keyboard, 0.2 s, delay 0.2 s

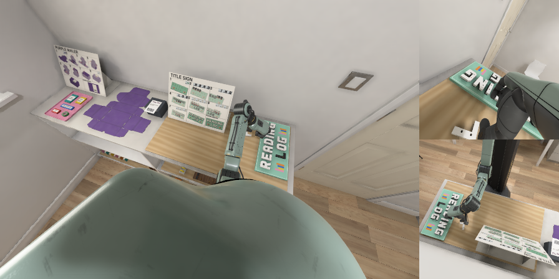R 294 725 498, 5 99 15, 97 -1 -26, 34, tips 20 19 135, 21 93 136, 8 52 88, -13 48 79. Base. Head 41 58. Camera 792, 0 85 52, 100 0 0

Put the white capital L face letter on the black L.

> a11 f16 w8 i1 q1
